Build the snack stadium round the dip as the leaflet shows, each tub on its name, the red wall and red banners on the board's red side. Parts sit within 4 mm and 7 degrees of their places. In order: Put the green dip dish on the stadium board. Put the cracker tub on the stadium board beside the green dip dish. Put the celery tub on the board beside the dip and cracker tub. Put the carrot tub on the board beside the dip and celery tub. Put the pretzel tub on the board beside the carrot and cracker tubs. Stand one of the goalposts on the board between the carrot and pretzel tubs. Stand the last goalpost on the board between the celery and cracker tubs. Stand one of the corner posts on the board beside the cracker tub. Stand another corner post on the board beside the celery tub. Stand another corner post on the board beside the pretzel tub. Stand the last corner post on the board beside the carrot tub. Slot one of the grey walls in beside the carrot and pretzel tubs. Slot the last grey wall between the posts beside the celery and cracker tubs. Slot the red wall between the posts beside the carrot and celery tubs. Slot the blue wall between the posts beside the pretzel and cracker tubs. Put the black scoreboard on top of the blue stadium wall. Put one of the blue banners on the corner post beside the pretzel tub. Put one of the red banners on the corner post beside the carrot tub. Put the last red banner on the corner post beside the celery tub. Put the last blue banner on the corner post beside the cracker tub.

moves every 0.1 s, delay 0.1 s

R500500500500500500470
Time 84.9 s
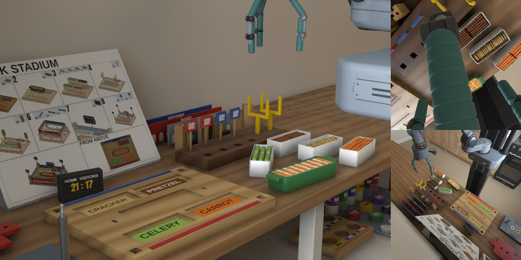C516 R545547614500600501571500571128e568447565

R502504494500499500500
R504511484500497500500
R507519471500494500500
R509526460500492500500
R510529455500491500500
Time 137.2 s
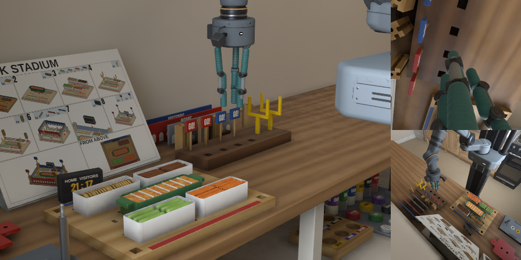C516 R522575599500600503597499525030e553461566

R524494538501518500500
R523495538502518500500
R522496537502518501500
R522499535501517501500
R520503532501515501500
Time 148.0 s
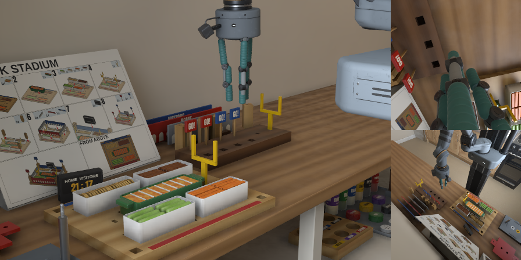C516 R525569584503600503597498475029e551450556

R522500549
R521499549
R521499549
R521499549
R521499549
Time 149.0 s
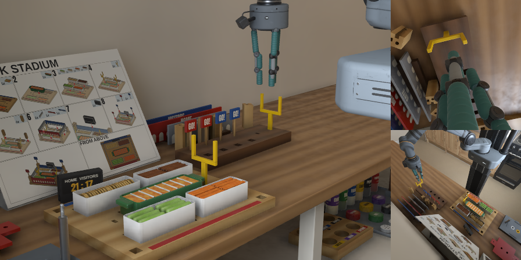C516 R548571635502600502597499477029e567468585

R502515507
R500509501
hold
hold
hold
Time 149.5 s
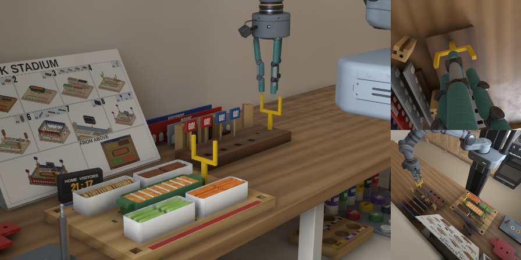C516 R549576639502600503597499477029e568474589

hold
R500509502499500501500
R501518502498500502500
R502523502498500501500
R501524501
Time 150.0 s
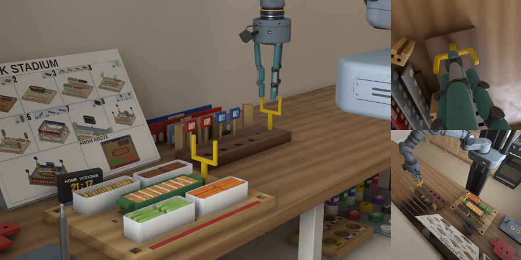C516 R550581639500600501597500477029e568477591

R499525500
R499524500
R500521500
R501516501
R501509500
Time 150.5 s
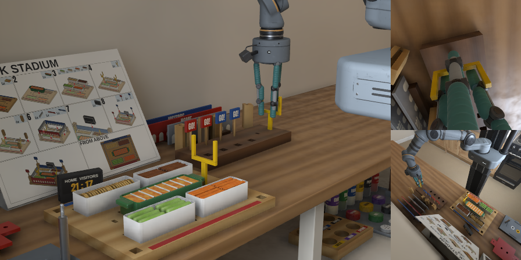C516 R550594639501600501597500477029e567486594

hold
hold
hold
hold
R500500500500500500480
hold
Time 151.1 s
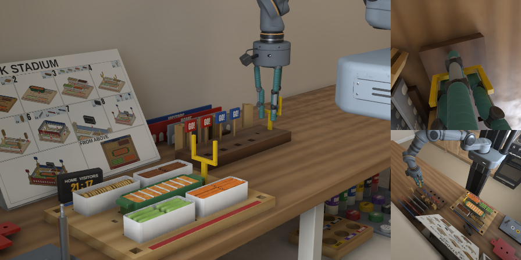C516 R550595639500600501597500477029e567487594

hold
hold
hold
hold
hold
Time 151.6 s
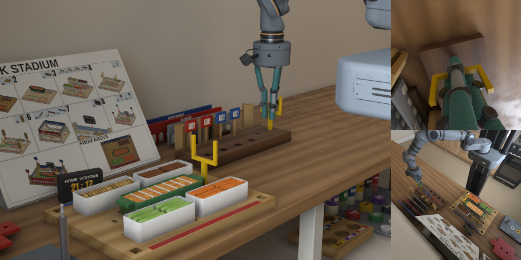C516 R550595639501600501597500477013e567487594

hold
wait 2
R499488500
R499474500
R498460497
R497454493
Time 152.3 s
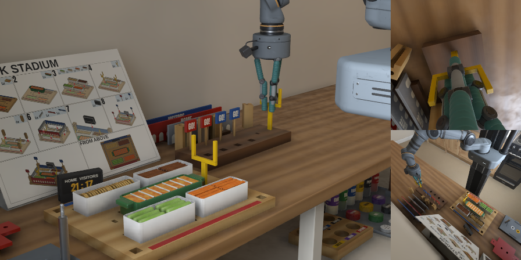C516 R549584639500600501597500477013e568479592

R492461485
R486474476
R478487465e490478479
R473496457e486481477
R473500453e483482476
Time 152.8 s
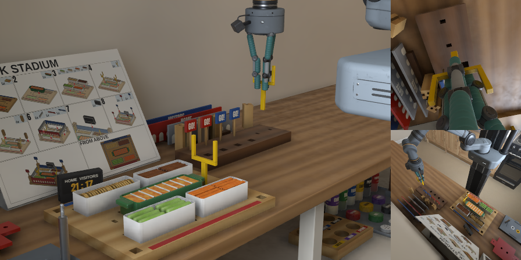C516 R542572626500600501597500477013e566467584

R473500453e482483476
R472500453500501499500e480486475
R472500453
R473500453
R473500454
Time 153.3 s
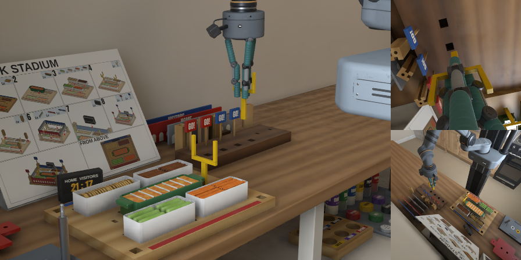C516 R526572601501600502597499476013e555458570

R473500454
R472500453
R472500453
R472500454
R472500453500501500500
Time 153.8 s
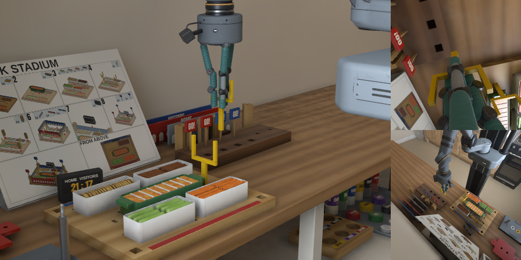C516 R511572575501600502597500476013e544454555

R473500454
R473500454
R473500454
R472500453
R472500453
